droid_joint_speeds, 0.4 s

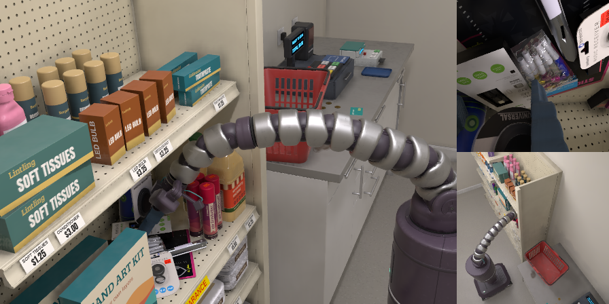R joints -28 22 3 8 8 15 -8, 811 374 47, 49 34 -80, -45 89 10, 105. Torso joints 142. Camera -29 1422 987, 40 -79 -46, -90 -43 -6

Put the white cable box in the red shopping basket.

[-0.01, 0.00, 0.02, 0.00, 0.05, 0.00, 0.02, 0.09, 0.000]
